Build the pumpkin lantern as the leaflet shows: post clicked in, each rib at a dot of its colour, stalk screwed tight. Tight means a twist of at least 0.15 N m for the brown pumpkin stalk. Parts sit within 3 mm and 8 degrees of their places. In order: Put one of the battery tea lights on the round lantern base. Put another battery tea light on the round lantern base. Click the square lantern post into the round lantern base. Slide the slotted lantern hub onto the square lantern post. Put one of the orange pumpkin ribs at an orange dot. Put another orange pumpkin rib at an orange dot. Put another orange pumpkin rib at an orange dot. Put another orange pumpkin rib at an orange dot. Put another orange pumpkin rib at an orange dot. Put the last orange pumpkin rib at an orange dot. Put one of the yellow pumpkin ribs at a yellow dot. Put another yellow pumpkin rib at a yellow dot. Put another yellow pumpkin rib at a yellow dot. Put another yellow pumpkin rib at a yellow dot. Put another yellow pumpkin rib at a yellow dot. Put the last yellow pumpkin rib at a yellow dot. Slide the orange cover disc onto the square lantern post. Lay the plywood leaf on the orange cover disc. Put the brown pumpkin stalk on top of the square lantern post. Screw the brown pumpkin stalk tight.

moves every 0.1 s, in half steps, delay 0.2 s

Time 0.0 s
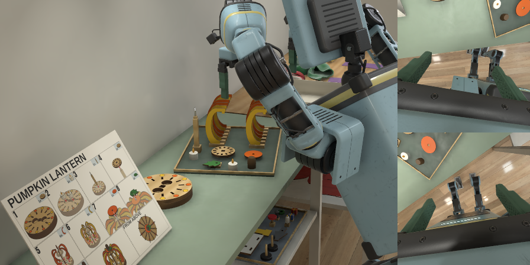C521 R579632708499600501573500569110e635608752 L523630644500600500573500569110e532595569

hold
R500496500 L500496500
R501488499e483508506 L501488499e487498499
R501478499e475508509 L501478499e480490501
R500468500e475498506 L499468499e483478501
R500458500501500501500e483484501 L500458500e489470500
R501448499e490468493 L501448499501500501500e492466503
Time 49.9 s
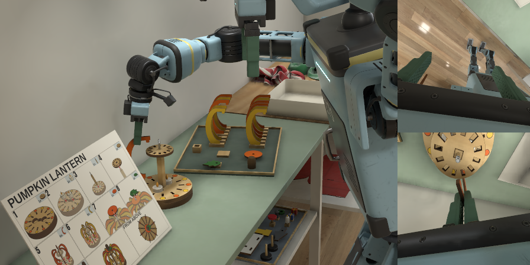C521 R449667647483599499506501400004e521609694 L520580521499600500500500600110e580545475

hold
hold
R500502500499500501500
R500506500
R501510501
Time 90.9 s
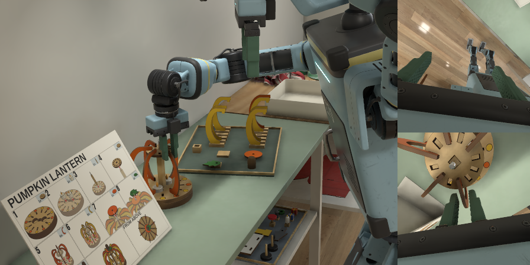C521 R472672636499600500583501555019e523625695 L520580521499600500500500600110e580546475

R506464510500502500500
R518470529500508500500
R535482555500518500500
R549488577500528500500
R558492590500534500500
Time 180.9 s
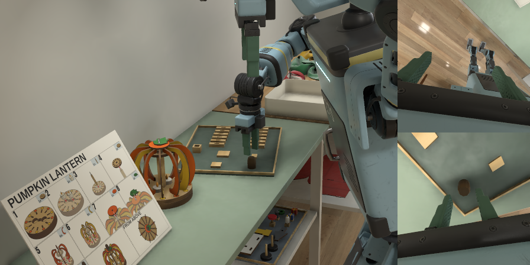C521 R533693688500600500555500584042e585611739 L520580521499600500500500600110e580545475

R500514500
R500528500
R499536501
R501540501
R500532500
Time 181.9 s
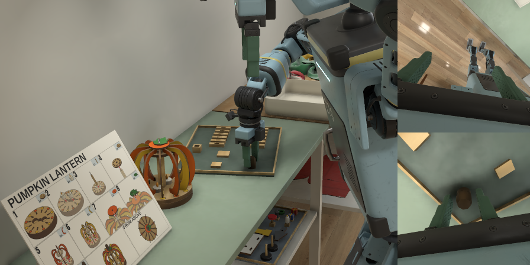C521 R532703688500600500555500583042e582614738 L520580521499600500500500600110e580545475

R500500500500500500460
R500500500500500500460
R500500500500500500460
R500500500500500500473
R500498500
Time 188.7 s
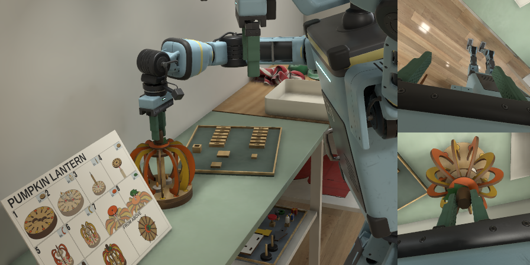C521 R465661648498600499430498429025e524614700 L520580521499600500500500600110e580545475

R499506501503612497500
R500506500503612497500
R500506500501608499500
R501506501501592499500
R500506503501572499500
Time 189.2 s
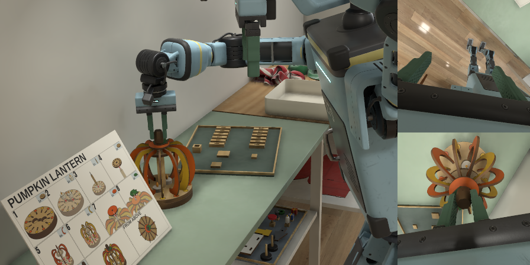C521 R464661648499600501401499513025e523615699 L521580521499600500500500600110e580545475

R500506500501542499500
hold
hold
hold
R500506500500500500513
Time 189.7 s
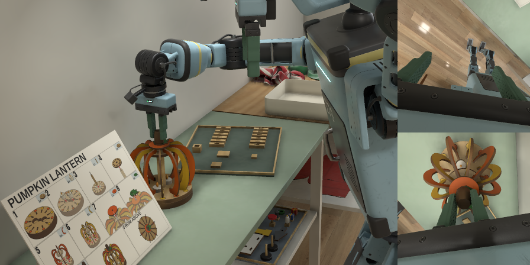C521 R464661648500600501416499554025e523616698 L521580521499600500500500600110e580545475

hold
hold
R499498501
R500498500500484500500
R501498501500452500500
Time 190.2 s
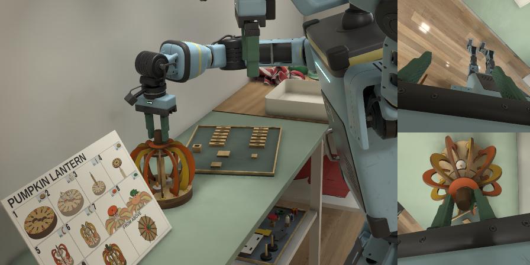C521 R464662648500600501416499554038e523616698 L520580521499600500500500600110e580545475

R500500500499422499500
R500500500497402500500
R501500499497394500500
R501500501500390500500
R501500501500388500500
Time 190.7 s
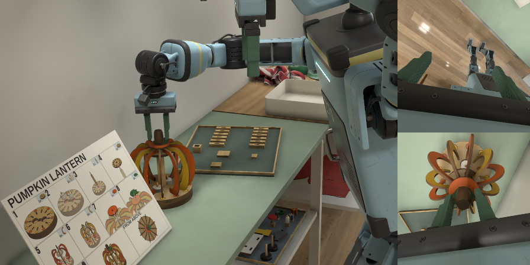C521 R464662648499600500401499485038e524615699 L520580521499600500500500600110e580545475

R500500500499390499500
R500500500499390499500e501490501
R500500500497388500500
R500500503497390500500
R500502503499390499500
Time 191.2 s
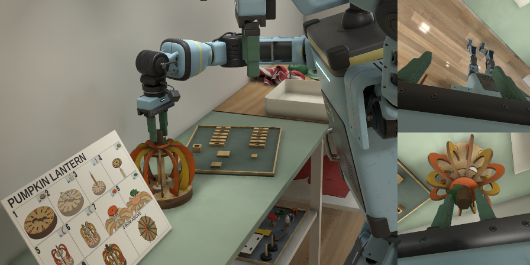C521 R465661648499600500472499404038e524613699 L520580521499600500500500600110e580545475

R500500500500390500500
R499498499499388501500
R500500500497390500500
R500500500499390499500
R500500500500390500500
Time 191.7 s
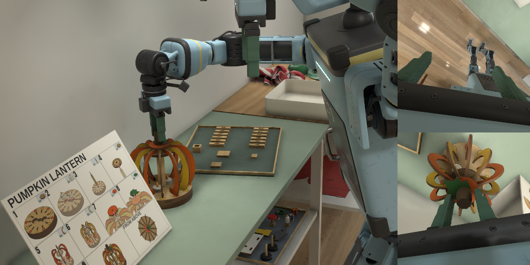C521 R465662649500600499568499427038e524613699 L520580521499600500500500600110e580545475

R500500500499388501500
R499500501497388500500
R500500500499390499500
R500500500500390500500
R500500500499390501500e499490501
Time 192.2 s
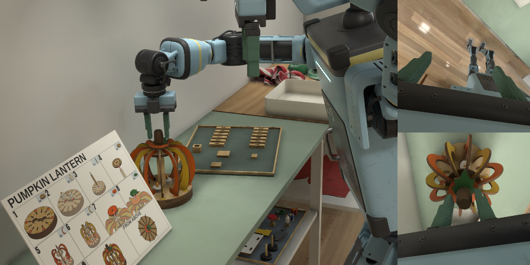C521 R464661649500600500598500521038e524612699 L520580521499600500500500600110e580545475

R500500500499390501500
R500500500500390500500
R500498500499388499500
R500498500499388499500
R500500500497400500500
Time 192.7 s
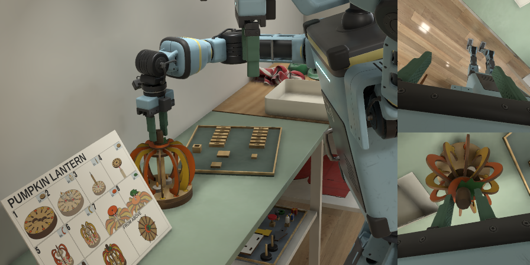C521 R464661649500600500541500591038e523611699 L520580521499600500500500600110e580545475

R500500500499418501500
R500500500500444500500
R500500500500474500500
hold
hold
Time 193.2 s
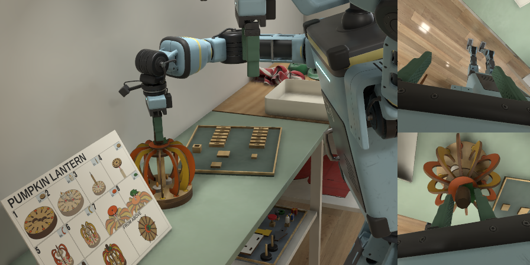C521 R464661649500600500479500598038e523611699 L520580521499600500500500600110e580545475

R500500500500500500462
hold
hold
hold
R500500500500506500500
R500500500500534500500
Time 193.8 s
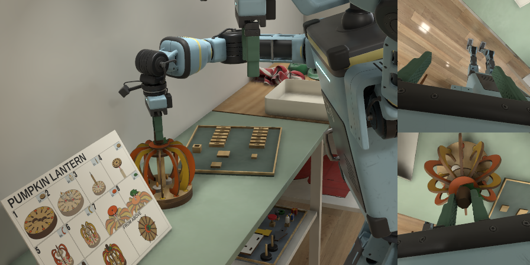C521 R464661648500600500479500598025e523611699 L520580521499600500500500600110e580545475

R500502500501564499500
R500502500501588499500
R500502503503602500500
R500502503503608500500
R500502500503612500500e500496500
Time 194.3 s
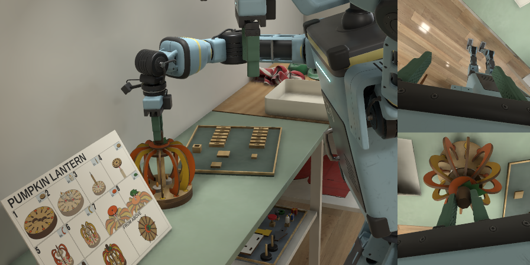C521 R464661648500600500539500592025e523612699 L520580521499600500500500600110e580545475

R500502500503612500500
R501502501503610500500
R501502501501610499500
R499502501501612499500
R500502500501612499500
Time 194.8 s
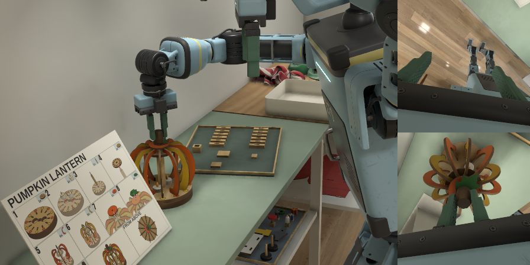C521 R464661648500600500597500523025e524612699 L520580521499600500500500600110e580545475

R500502500503612500500
R499502501503610500500
R499502501503610500500
R500502500501610501500
R499502501501612501500
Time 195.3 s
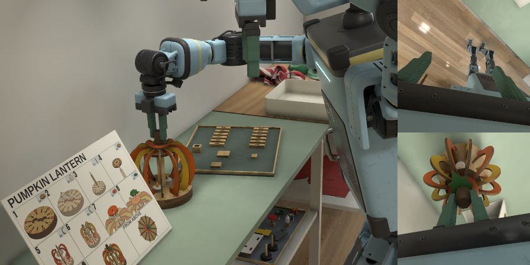C521 R464661648500600500570500428025e523613699 L520580521499600500500500600110e580545475

R499502501503612500500e500498500
R499502501503610500500
R500502503503610500500
R500504503503612500500
R500504503504612499500
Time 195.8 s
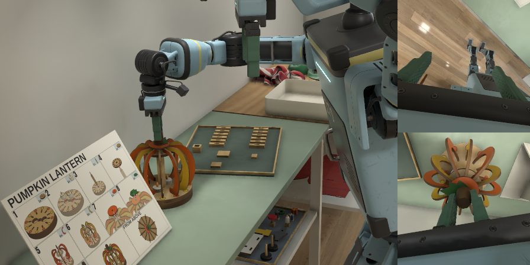C521 R464661648500600499464499407025e524614699 L520580521499600500500500600110e580545475

R500504503504610499500
R500504503504610499500
R500504500504610499500
R500504500501612499500
R501504501501608499500
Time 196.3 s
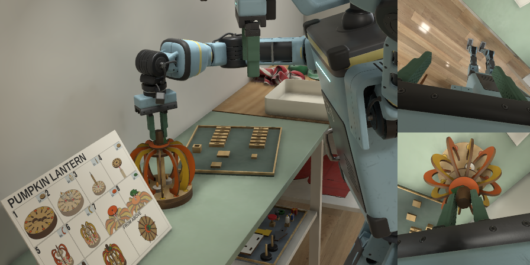C521 R464661648500600500401500483025e523615699 L521580521499600500500500600110e580545475

R501504501501592499500e500498500
R499504501501572499500
R499504501501540499500
R501504501500514500500
R501504501500502500500
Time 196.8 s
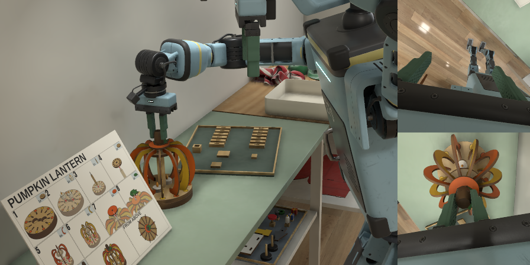C521 R464662648500600500416500554025e523615699 L521580521499600500500500600110e580545475

hold
R499504501501498499513
hold
R500502500
hold
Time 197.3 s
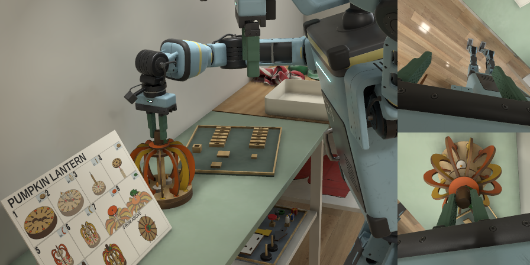C521 R464662649501600500416500555038e523616699 L520580521499600500500500600110e580545475

R501498499500494500500
R500498500499468501500
R500500500499438501500
R500500500500412500500
R500500500499396499500
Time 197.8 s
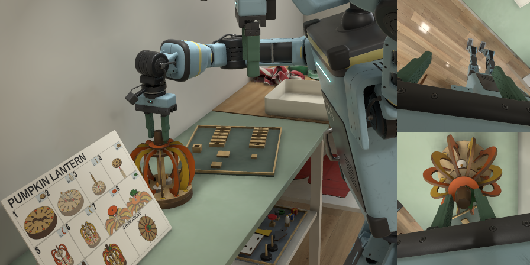C521 R464662649500600500409500540038e524615699 L520580521499600500500500600110e580545475

R500500500499390499500
R500500500499390501500
R499500499499390501500
R500500500499388499500
R500500500499388499500
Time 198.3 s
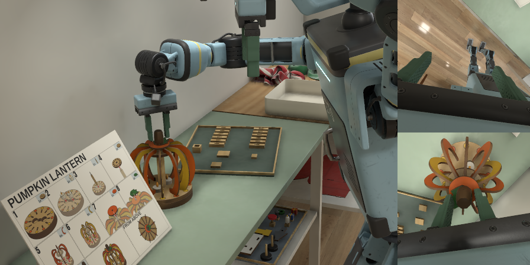C521 R464662649500600500415500447038e524614699 L520580521499600500500500600110e580545475

R500500500499390501500
R500500500499390501500
R500500500499390499500
R500500500499390499500
R500500500497390500500e500490503
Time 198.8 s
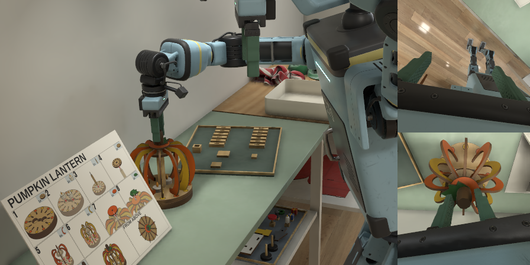C521 R465662649500600500512500401038e523614699 L520580521499600500500500600110e580545475

R500498500497390500500
R500498500499388501500
R500500500499388501500
R500500500500390500500
R500500500499390499500
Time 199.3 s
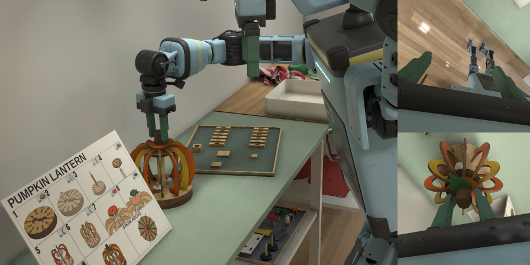C521 R464662648500600500587500451038e524612699 L520580521499600500500500600110e580545475

R500500500499390499500
R500500500497390500500
R500500500497388500500
R500500500500388500500
R500500500500390500500
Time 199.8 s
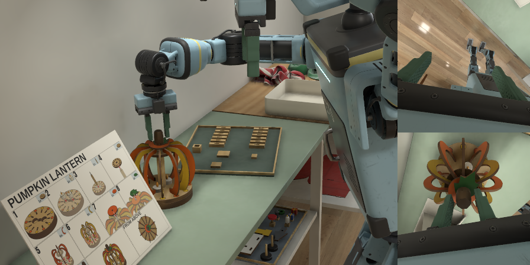C521 R464661648500600500587500549038e524612699 L520580521499600500500500600110e580545475

R500498500499390499500
R500500500497392500500
R500500500499408501500e500492500
R500500500500430500500
R500498500500460500500
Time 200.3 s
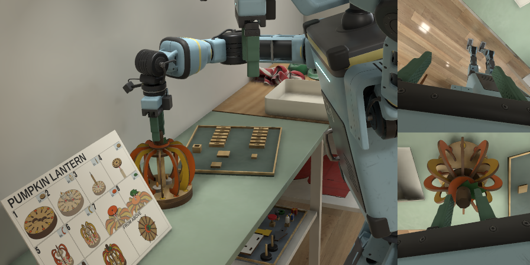C521 R464662649500600500497500600038e524611699 L520580521499600500500500600110e580545475

hold
R499500501500498500500
hold
R500500500
R501500499500500500462
